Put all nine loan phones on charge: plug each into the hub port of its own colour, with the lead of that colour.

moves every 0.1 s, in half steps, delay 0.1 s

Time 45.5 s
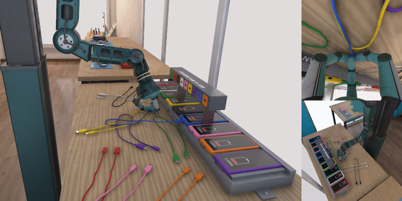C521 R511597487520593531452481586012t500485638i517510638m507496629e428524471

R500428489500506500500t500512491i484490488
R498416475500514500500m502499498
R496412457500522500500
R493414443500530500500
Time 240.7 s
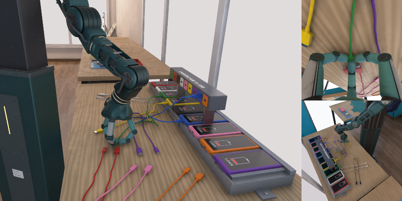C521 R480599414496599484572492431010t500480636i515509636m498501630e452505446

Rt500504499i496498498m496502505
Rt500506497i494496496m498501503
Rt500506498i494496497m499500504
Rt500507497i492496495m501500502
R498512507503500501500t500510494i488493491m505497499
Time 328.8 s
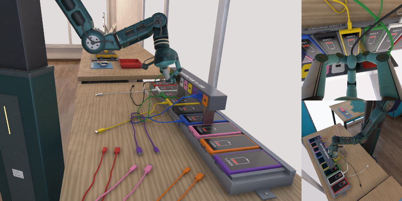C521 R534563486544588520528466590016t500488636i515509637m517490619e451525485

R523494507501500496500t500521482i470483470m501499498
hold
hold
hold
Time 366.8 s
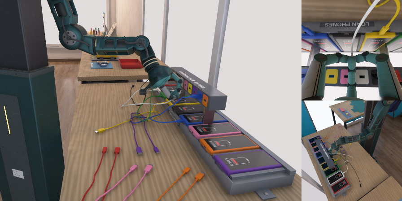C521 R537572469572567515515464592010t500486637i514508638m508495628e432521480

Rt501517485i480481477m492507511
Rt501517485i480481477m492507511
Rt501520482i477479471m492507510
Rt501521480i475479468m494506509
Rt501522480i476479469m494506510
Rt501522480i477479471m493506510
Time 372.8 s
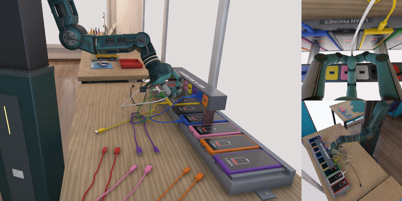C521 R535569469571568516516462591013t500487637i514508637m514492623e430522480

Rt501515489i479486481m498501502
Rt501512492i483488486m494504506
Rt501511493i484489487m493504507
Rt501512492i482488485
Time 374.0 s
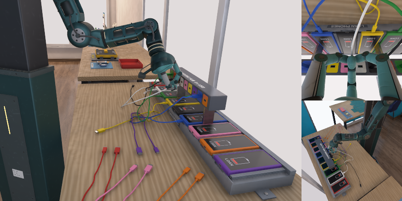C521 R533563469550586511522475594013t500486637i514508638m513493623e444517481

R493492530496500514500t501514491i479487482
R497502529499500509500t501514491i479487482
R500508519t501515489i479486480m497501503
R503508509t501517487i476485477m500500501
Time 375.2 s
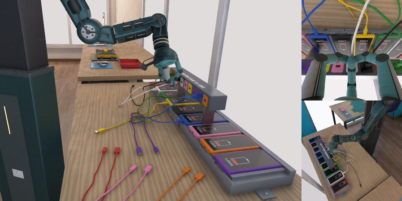C521 R532563475541591509524479595012t500486637i514508638m511494625e447516483

R509500501504502501500t500518486i476486478m503498496
R510500503t500519485i474485477m505497495
R507500502t500517488i477487481m501499499
R505500502t500513491i481489486m496502505
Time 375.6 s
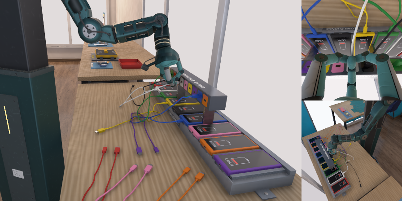C521 R534563475541590511525477594014t500487637i514508638m514492622e449515483

R503500501t500514490i480488484m495503505
R503500501t500517487i477487480m499500500
R504500501t500519485i474485476m504497494
R505500502t500521483i472484473m507496492
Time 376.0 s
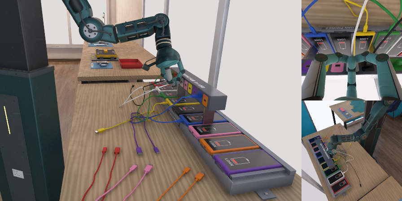C521 R535563475541590511525477594012t500487637i514508638m511493625e450514483

R505500502t500523481i470483469m507496492
R505500502t500525478i468482465m506496493
R505500502m503498497
R507500502m501499500
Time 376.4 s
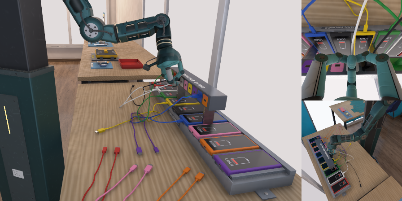C521 R535563476541591511525477594018t500487637i514508638m519489616e451514483

Rm499500503
hold
R505498502
Rm501500499
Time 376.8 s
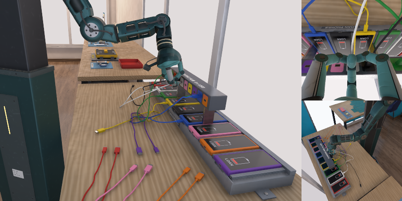C521 R535563475541591511525477594017t500488637i514508638m519489618e451514483

hold
R508498504501500497500
R508496504501500496500
R510494505500500494500
R512492504500500494500
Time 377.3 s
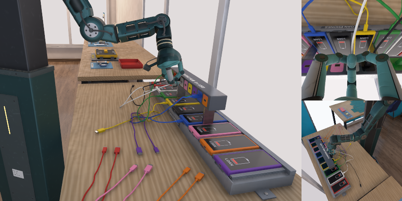C521 R536563476542590511525477594018t500488637i514508638m520488617e450514483

R512492504
R515492505
R515494505501502497500
hold
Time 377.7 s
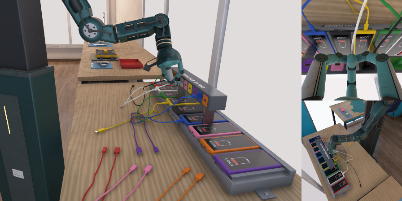C521 R536563476543590511524476594018t500488637i514508638m520488617e450514483

hold
hold
R517492507501500496500
R519492506
R519492506
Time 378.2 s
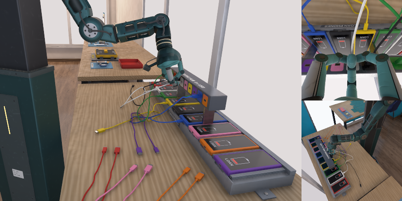C521 R536563476543589512524476594018t500488637i514508638m520488617e450514483

R519492506
hold
R517492507
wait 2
R520492508
R522492507500502494500
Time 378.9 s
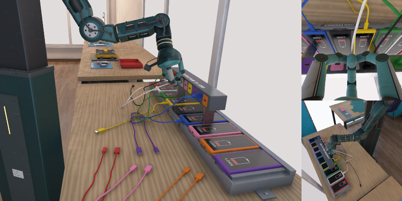C521 R536562476543589512524476594018t500488637i514508638m520488617e451514483

R522492509
R522492509
hold
hold
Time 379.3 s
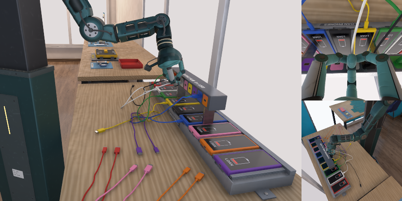C521 R537562476544589512524475594018t500488637i514508638m520488617e451514483

R522492507
R524492509500500494500
hold
R526490508
hold
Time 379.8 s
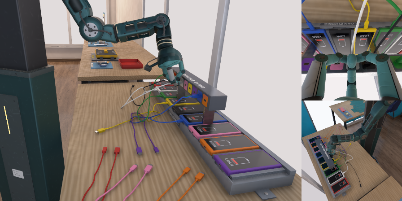C521 R537562476544589512524475594018t500487637i514508638m520488617e451514483

hold
R519494506t500514490i480489485
R512494504t500499500i499499500
R510494503502502493500i500500501m499501500
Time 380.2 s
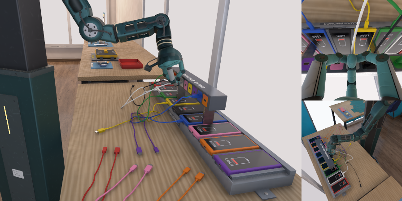C521 R537562476545588512523475594019t500486638i515508638m520488617e450514483

R507496502501502491500t500499499i501500500m498501501
R503496503502502489500t500499499i501500499m497502501
R499496503502502489500t500498499i501501499m496503503
R499496503t500496498i503502498m481511512
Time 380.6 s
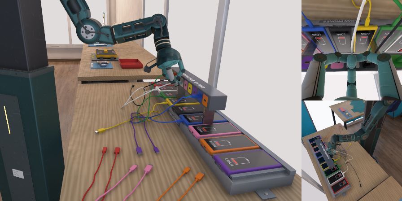C521 R537561476551585513522472594020t500484638i516509639m517490618e446516482

Ri502501498m475514516
Rt500498499i502501498m476514515
Rt500502500i502501499m479512512
R505496502t500501500i503502499m476514512
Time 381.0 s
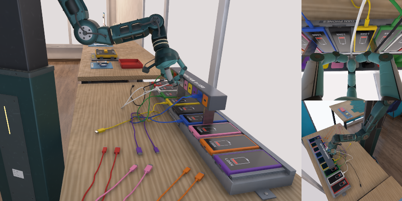C521 R536561476552585513522472593011t500481636i518510636m501499627e445517482

R500486500501500496500t500499500i504502499m473516511
R489478498502500493500i501501501m474515510
R464468494i498499501
R440456493501496497500i497498501m495503501
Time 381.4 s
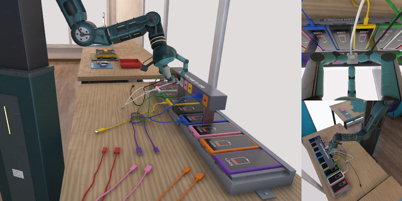C521 R533557475555582514521470593032t500480636i520512636m474515639e440519482

R418454507500486500500m507496498
R408462528499474503500m510494497
R420484557498460505500m509495498
R437504581495448510500
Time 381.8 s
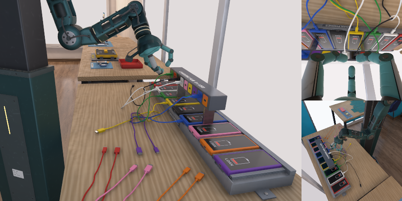C521 R516549481551583523505471596025t500480636i517510636m481511637e427523482

R450518594493444511500
R454522599491442512500
R454522599491442510500
R451520597491444510500
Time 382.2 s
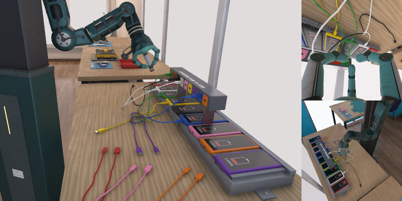C521 R505553501532588534468476592024t500480636i517510636m483510637e421523484

R452522599490444508500
R454522599489444506500
R457522595489446506500
R460518586491450505500
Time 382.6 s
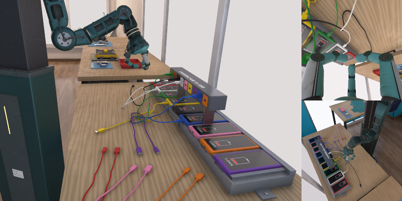C521 R495558522514592536435481574024t500480636i517510636m483510636e420524486

R470514566492462503500
R480510545496474501500
R489504523498486501500
hold
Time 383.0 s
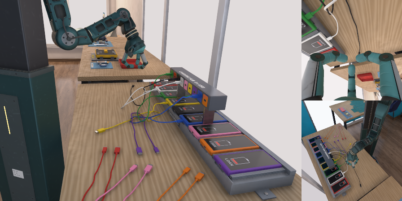C521 R490560532505594533421483560024t500480636i517510636m483510637e421523489

hold
hold
hold
R500510500e500512500
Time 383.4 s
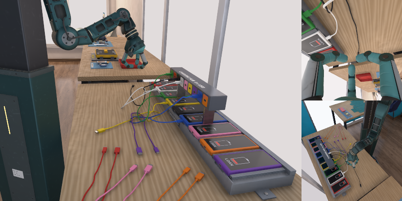C521 R490560532505594533421483559024t500480636i517510636m483510637e421523489

R500526500e500528500
R500542500e499540498
R500548500e497542499
R500544500e497542499
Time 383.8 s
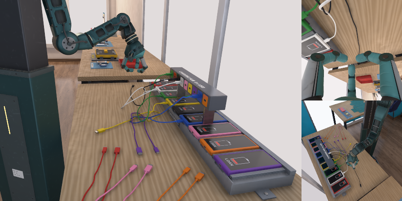C521 R489568532505594533421483559024t500480636i517510636m483510637e421530488

R500530500e501538502
hold
hold
R500500500
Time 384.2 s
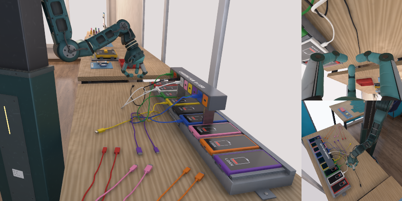C521 R490572532505594534421483559024t500480636i517510636m483510636e421535489

hold
R500502500
R499502504
R498502524
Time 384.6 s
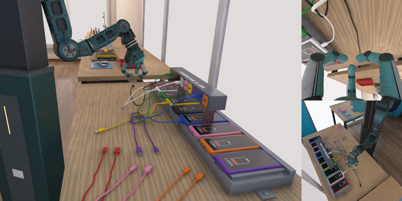C521 R490572532505594534421483559024t500480636i517510636m483510636e421535489

R493506547
R491508571502500499500
R486512587
R486512598502500499500
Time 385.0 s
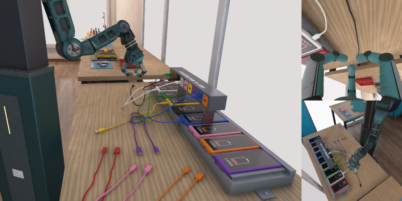C521 R488574546505594534421483559024t500480636i517510636m483510636e424534494

R484512601
R486514600502500499500
R486522594
R488542570502500499500
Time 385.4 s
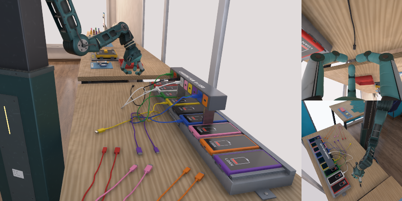C521 R485577567505594535421482559024t500480636i517510636m483510636e428530505

R494556542
R498552518
R499536504502500499500
R500518500
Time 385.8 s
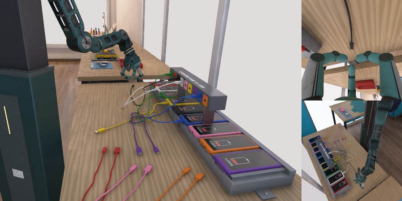C521 R484587573505593535421482559024t500480636i517510636m483510636e429529508

hold
R500500500
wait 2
R500502500
R500516500
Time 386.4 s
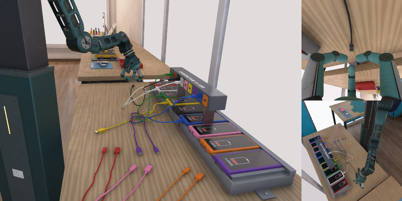C521 R484588572506593536421482559024t500480636i517510636m483510636e429529508

R500530500
R501536502
R501534502
R500528500
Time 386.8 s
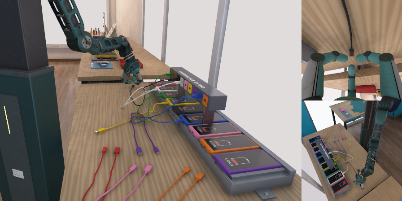C521 R484595573506593536421482559024t500480636i517510636m483510637e429529509

R500520500
R500510500
hold
hold
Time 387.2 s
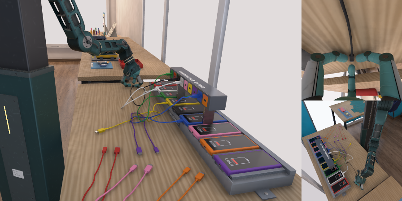C521 R484597573506593536421482559024t500480636i517510636m483510636e430529509

R497502497t500501500i498499500m502499500
R497504497500498500500t500503500i496498500m504497500
hold
Rt500504500i496498500m504497500
Rt500504500i496498500m504497500
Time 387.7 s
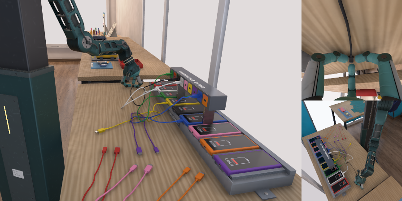C521 R483598572505593536421482558017t500483636i514508636m486508637e429529509

Rt500504500i496498500m504497500
Rt500499500i500500499m505497500
Rm505497500
R500502500494500502500i500500499m505497500
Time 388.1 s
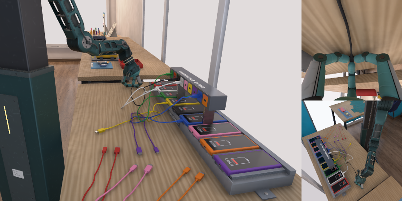C521 R484598572505593536421482558011t500484637i513508637m491505637e429529509

R500504500490500501500
R499508498484500503500t500503499i497498499m502499498
R499510498482500502500t500506497i493496495m505497495
R499512498480500503500t500509495i489494492m508495493
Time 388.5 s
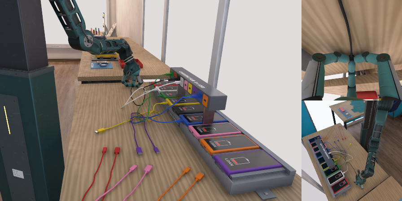C521 R484598573504596529421485560008t500484636i513508636m495503635e431526514

R499510498482500502500
Rt500509494i488493492m503498499
R499500498496500501500m502499499
R499494498
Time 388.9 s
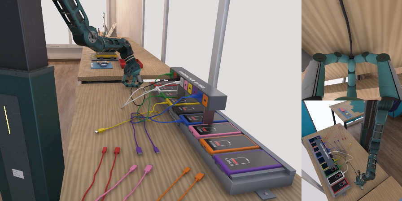C521 R484599572503598519421491561005t500484636i513508636m502499630e433524518

R499488498
R500486500
R500486500
R500490500
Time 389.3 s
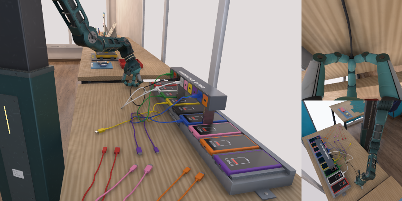C521 R483597572503598519421490561006t500484637i513507637m502499629e433525517

hold
hold
hold
R493492479502508499500t500513491i484491487m505497496
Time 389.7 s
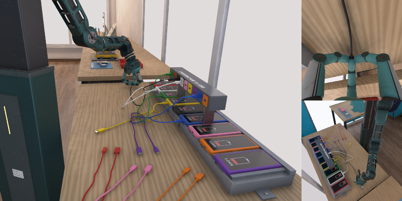C521 R483596572503598519421490561006t500484637i513507637m502499629e433525517

R484482455504514499500t500515489i481489484m507496493
R476474426508522499500t500517488i479488483m508495493
R470466409512528498500i479488482m505497496
R466464397511530496500m502499500
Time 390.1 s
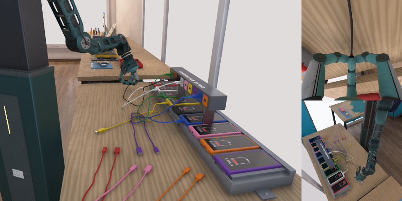C521 R479591559507597524431487571011t500484637i513507637m510494623e425532503

R464464398509530497500
R466466397509532497500
R470470396508532497500
R473476393505530496500
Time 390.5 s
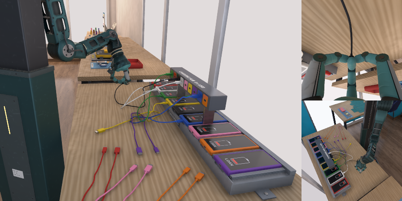C521 R472583537516595528448484584011t500485637i513507637m510494624e413536485

R475480392503530497500
R479484391501530497500
R481488392502530499500
R483492391500530500500
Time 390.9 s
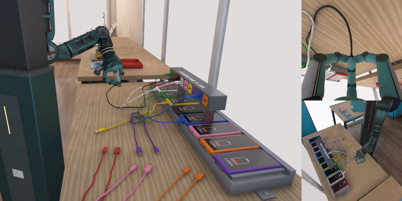C521 R468580514523594526467482593011t500485637i513507637m510494624e400535473

R483492391500528500500
R487492390499528498500
R491492389499528498500
R502494389499528498500
